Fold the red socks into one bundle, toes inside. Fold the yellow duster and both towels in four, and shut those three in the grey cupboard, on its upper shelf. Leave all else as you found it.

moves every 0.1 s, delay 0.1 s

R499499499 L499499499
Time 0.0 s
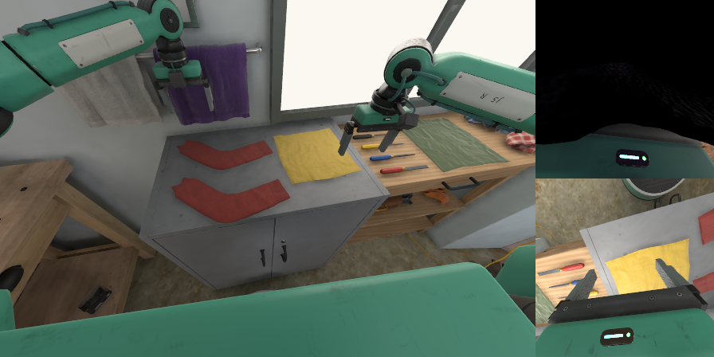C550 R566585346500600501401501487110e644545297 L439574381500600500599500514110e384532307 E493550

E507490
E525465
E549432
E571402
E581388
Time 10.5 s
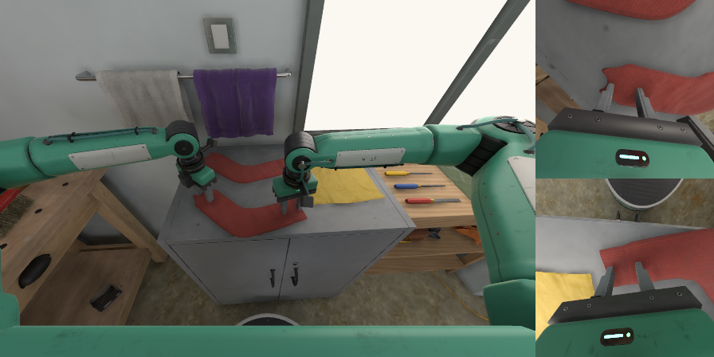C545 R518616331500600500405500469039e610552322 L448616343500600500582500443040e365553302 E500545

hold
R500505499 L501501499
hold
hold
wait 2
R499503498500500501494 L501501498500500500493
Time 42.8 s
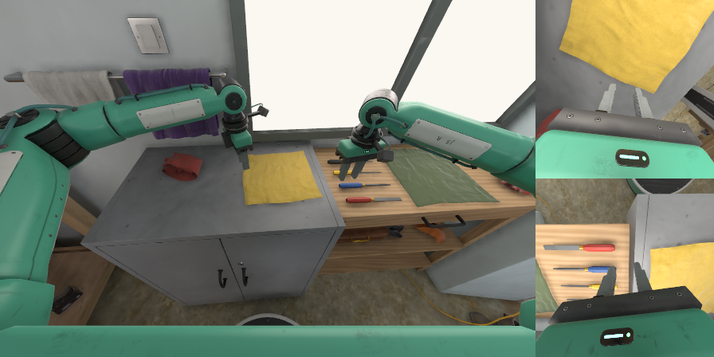C545 R562599349500600500402500479033e639558298 L480598362506600499540496408033e393549322 E500545

R491501499500519500500 L502503486500503502500
R491501498500519500500 L502502487500504501500
R491501498500519500500 L502503488501504501500
R491501498500519500500 L502503488501504501500
R491501498500519500500 L503504488501504501500
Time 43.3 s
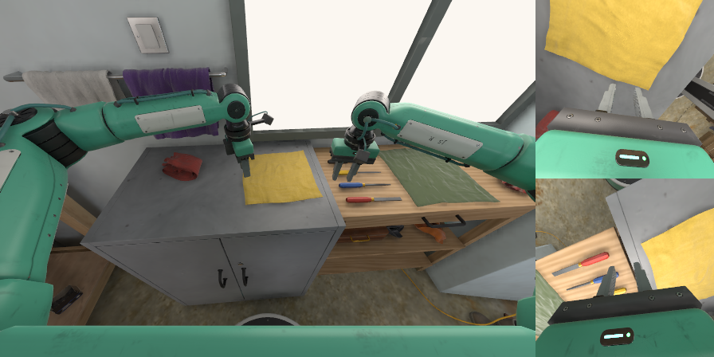C545 R557600349499600500401499515033e636557301 L481599355503600500534499406033e393548322 E500545

R491502498500519500500 L503504489501504501500
R491502498500519500500 L502504489501504501500
R490503498500519500500 L502504489501504501500
R490503498501519500500 L503504490501504501500
R490503498501519500500 L503504491501504501500
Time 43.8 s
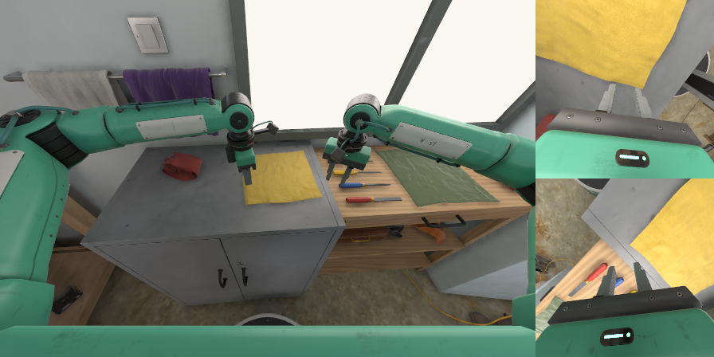C545 R553601349499600500413499550033e634558304 L483602350501600502527501404033e393548322 E500545

R491503498500519500500 L503504491501504501500
R491503498500519500500 L503504492501503501500
R490503498500519500500e494500506 L503505492501503501500
R490503498500519500500e494499506 L503506492500503500500
R490504498500519500500e494500506 L503508492500503500500
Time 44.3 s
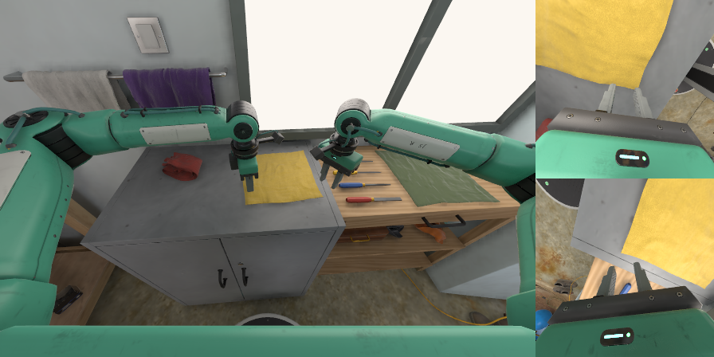C545 R548604348499600501437499577033e631559307 L485605345499600503520504402033e395549323 E500545

R490506497500519500500 L503509492500502500500
R490509497501518500500 L504510493500502500500
R490512498501518500500 L504511494500503500500
R490513498501518500500 L504511495
R491512497501516500500 L503509495500502500500
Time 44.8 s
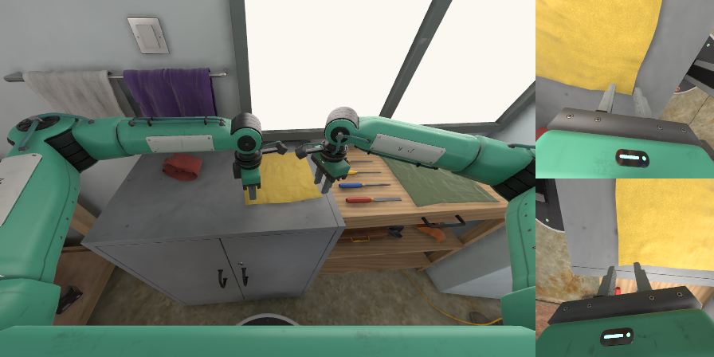C545 R542608347500600502468498595033e628560309 L487610342499600503515503401033e396552324 E500545

R493509497501512500500 L502507496
R495506498500508501500 L502505497500501500500
R497503499500504500500
L500500499
hold
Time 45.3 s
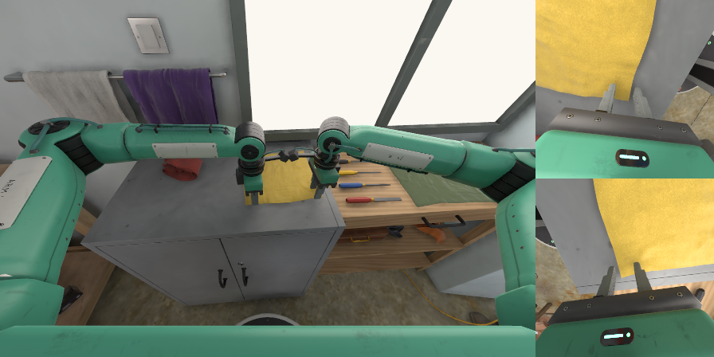C545 R539613347500600503487497599033e626563311 L488614341499600503513503401033e397554325 E500545

hold
hold
R500505498 L499505499
R500511498 L499511498e499503500
R500512498 L500511498
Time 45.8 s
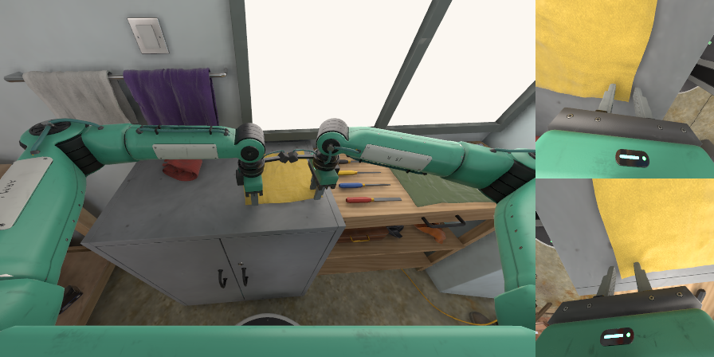C545 R539615347500600503487497599033e626563311 L488616341499600503513503401033e397555325 E500545

R500508499 L500507499
hold
R500502499500500500503
L500501499500500500503
hold
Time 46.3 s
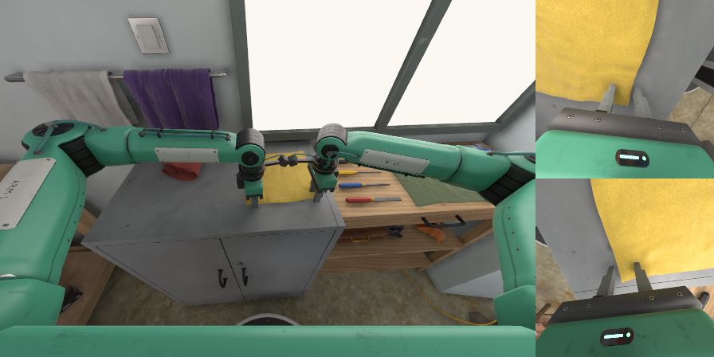C545 R539617347500600504487496599036e626565311 L488619341499600503513503401034e398556325 E500545

L500501499
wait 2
R499502500500500500494 L499501500500500500494
R499501501 L499501502
R499501502500500500492 L499501503500500499493
R499501503499500500492 L499501503
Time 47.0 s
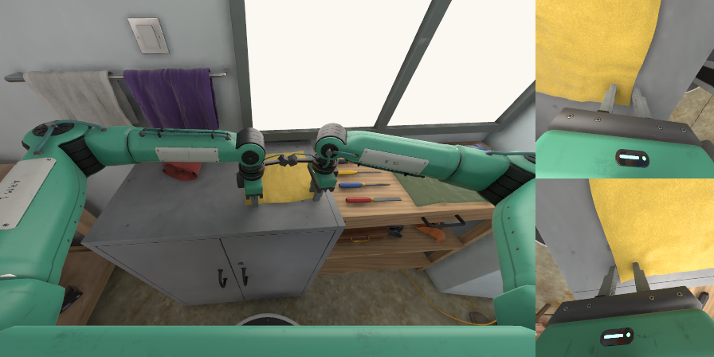C545 R539617347500600504487496599026e626565311 L488618342499600503513503401025e398556325 E500545

R499501503499500500493 L499501502500500500495
R499501502500500500492 L499502503
R499501502 L499502503500500500494
R499501503500500500496 L499501502
R499501503 L499502502500500500496
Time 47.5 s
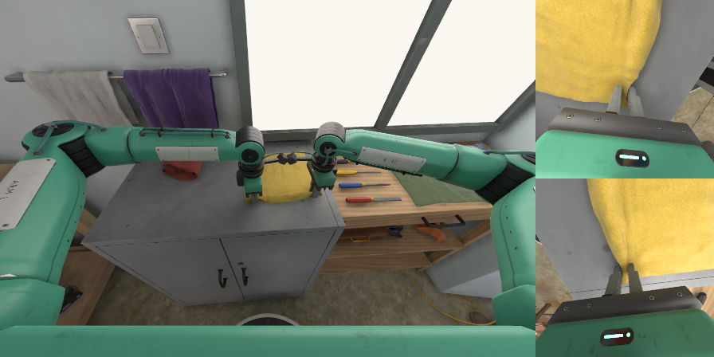C545 R539617349500600503487497599009e625565312 L488618343500600503512503401013e397556325 E500545

R499502503500500500497 L499502503
L499502502500500500497
R500502501500500500497
L500502500500500500497
hold
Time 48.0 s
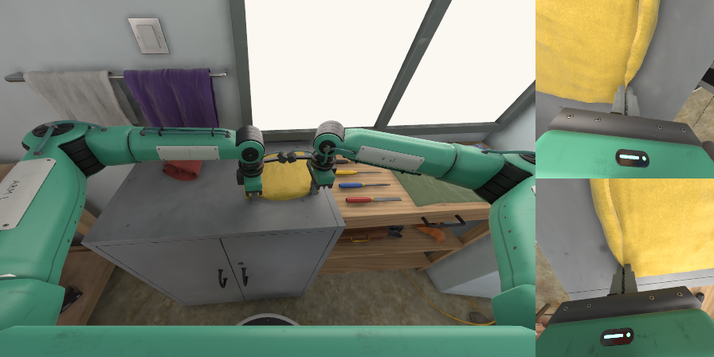C545 R539617350500600503487497599003e624565312 L488618345500600504512504401003e397556325 E500545

hold
R500494494500500500497 L499494494
R501486488 L498486488
R501483479 L499484478
R501485469 L500486470
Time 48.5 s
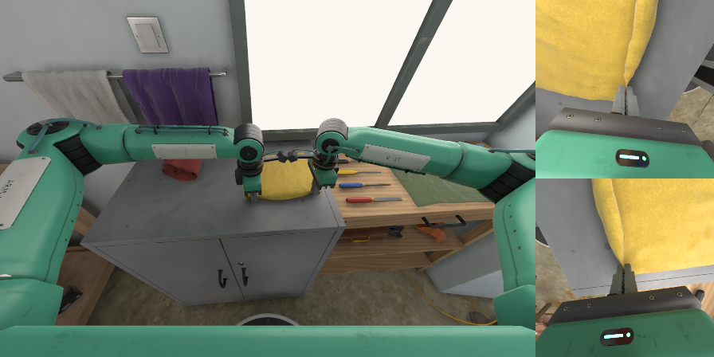C545 R539614347500600504487496599002e625564311 L488615341500600504512503401003e397555324 E500545

R502489463e510493492 L500490463
R502492461 L500492460e499493499
R502494460499500500500 L501495460
R502496461 L502496461
R501497467 L501498467
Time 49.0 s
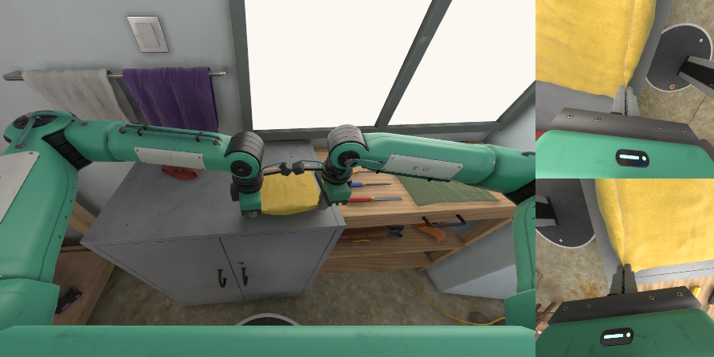C545 R540609327499600504487496599002e631560307 L489610321500600504512504401003e396550324 E500545

R500499475 L501499475
R500500486 L500500486
R500500495
hold
L499499499
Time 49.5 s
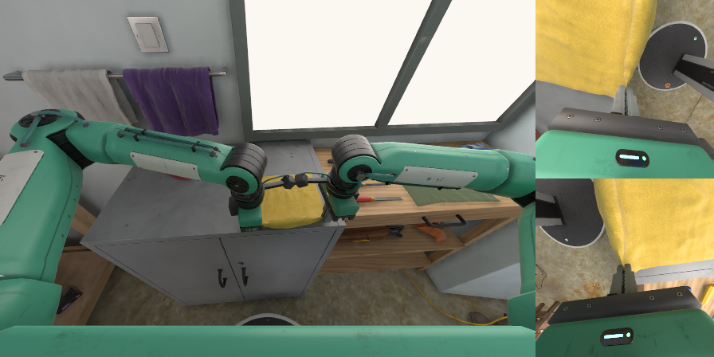C545 R541609318500600503487497599002e632560305 L489610313500600504512504401003e398550325 E500545

hold
R500495500 L499496500
R499487503 L499488504
R499478508 L499478508
R498468512e495482504 L498468511
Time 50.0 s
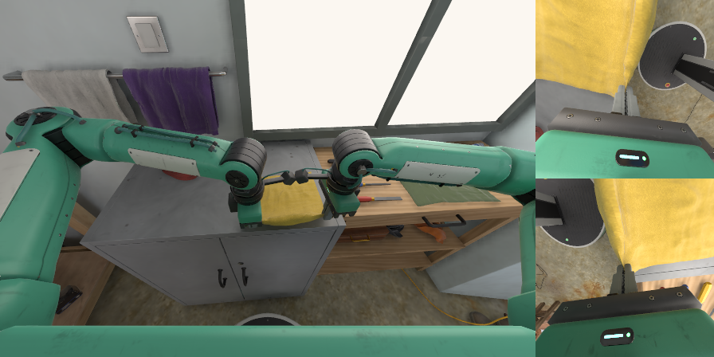C545 R540605320500600503487497599002e632559305 L489606314500600504512504401003e398549325 E500545

R498462514e496480504 L498462514
R498460515e495479504 L498461515
R498461515 L498461514
R498460515 L498460515
R498460514 L498460514
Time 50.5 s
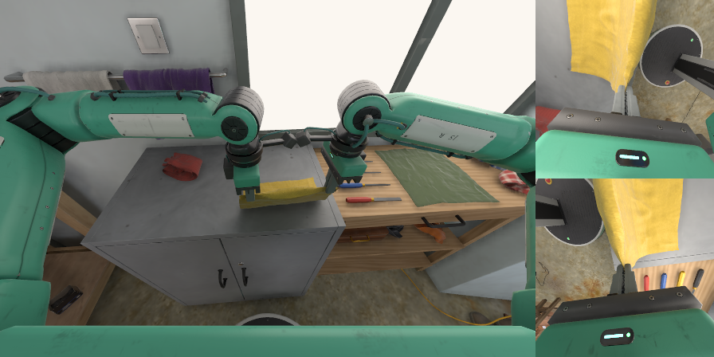C545 R540586328500600503487497599002e629549307 L488587322500600503512503401003e396539322 E500545

R498459514e492475502 L499460514e502480496
R499460516e492467499 L499460515
R499462517e492468498 L498462516
R498464520e490471499 L497464520
R497467525e487476502 L497467525
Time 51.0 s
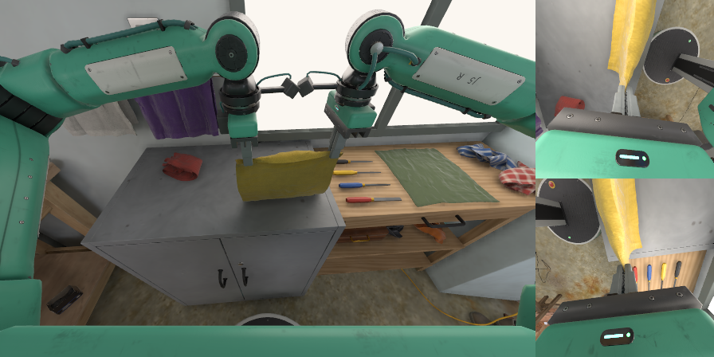C545 R539564337500600503487497599002e625535308 L488566331500600503512503401003e397529320 E500545

R497478530e486478503 L497478530e505483495
R497498534e487488505 L496498533e504489497
R497514535e488502510 L496513534e503504503
R497523534 L497523534e504515508
R497527532 L497528533e505518509
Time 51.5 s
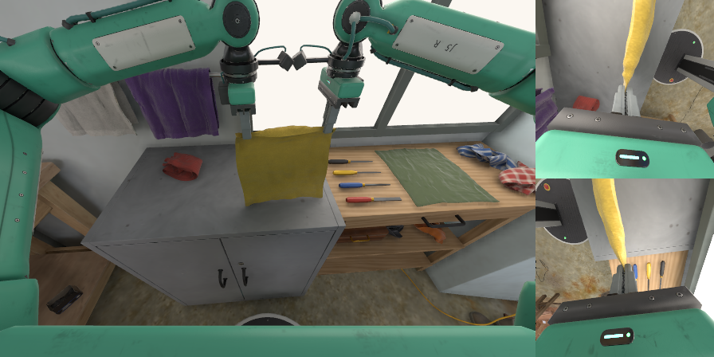C545 R537561354500600502487498599002e618526310 L486562349500600503512503401003e399524319 E500545

R497530529 L497530529e504518508
R497531527 L497531527
R497531526 L497531527
R497530528 L497530529
R498528530501500500500 L497529530
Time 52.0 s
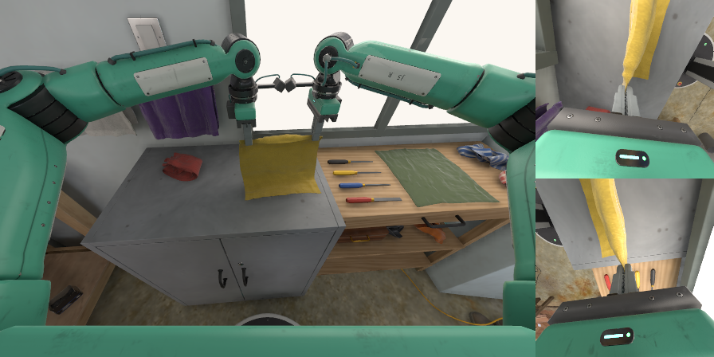C545 R536577371500600502487498599002e613534317 L484578365500600503512503401003e401534323 E500545

R497527530 L497528530
R497527530 L497527530e512513507
R497526529 L497526529e513513507
R498524525 L497524526e513520508
R498522521 L498522521e511522507
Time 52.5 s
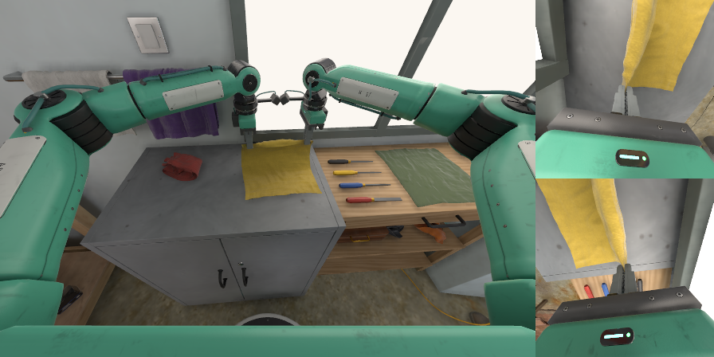C545 R534592387499600502487498599002e604542323 L483594381500600503512503401003e406542326 E500545

R499517515 L498517515e509515505
R499511508501500500500 L499511509
R499504502
L500500499
hold
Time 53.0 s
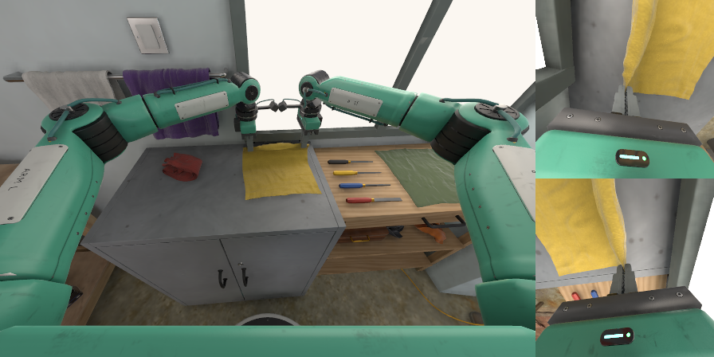C545 R534600393499600503487497599002e600547325 L482601388500600503512503401003e409549328 E500545

hold
R501498493500501500500 L501498493
R503496486499501500500 L502497486499501500500
R504495479499501500500 L504495479498502500500
R505496474498501500500 L504496475
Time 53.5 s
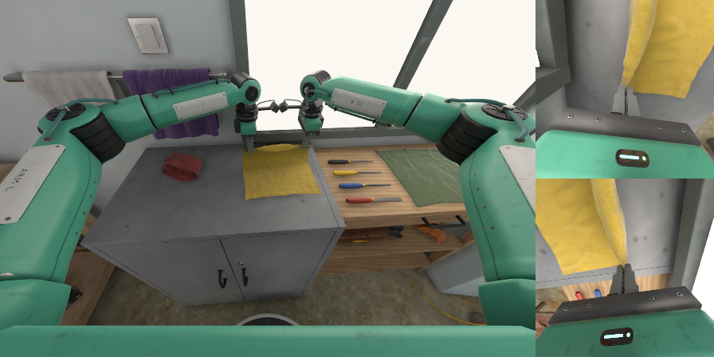C545 R534599390499600502488498599002e602546324 L483600384500600502511502401003e408549328 E500545

R504497472498501499500 L504498473498501500500
R503499473498501499500 L503500473
R502501473 L502502474e492500497
R502504473 L502504474e492500497
R502505473 L502505474e494502498
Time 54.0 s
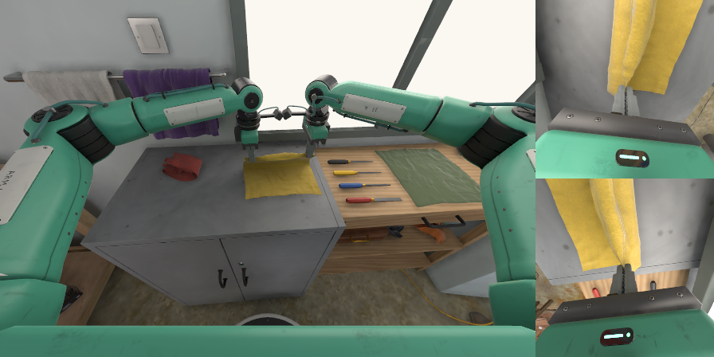C545 R536599376500600500490500599002e610546320 L485600370500600500510500401003e404548327 E500545

R502507473e512501493 L501507474e494504498
R502508473e512501493 L501508474e495504498
R502508473 L502508474
R502509472 L502509473
R502511472 L502511473
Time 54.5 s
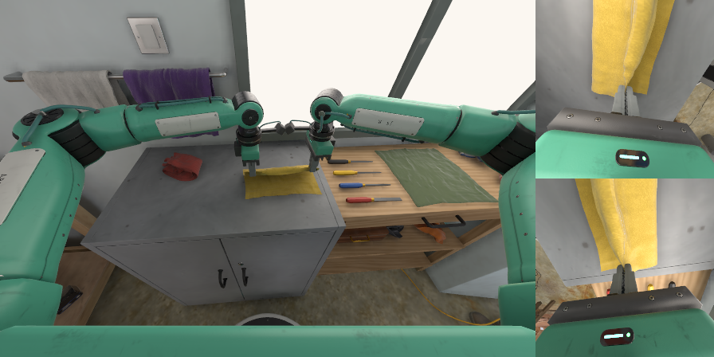C545 R538603362500600500490500599002e618546316 L486605357500600500510500401003e399549325 E500545

R502513478 L501513479
R501515486 L500516487
R500518493 L500519494
R500520498 L500519498
R500516500 L499515499
